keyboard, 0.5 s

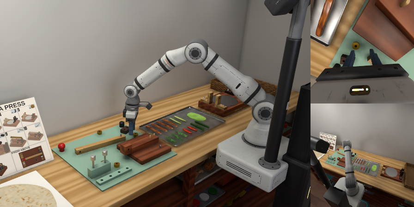R -87 837 1580, 0 100 0, -10 1 -99, 46. Base. Camera 890, 2 40 92, 100 -4 0

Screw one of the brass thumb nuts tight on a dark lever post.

> d15 f3 w16
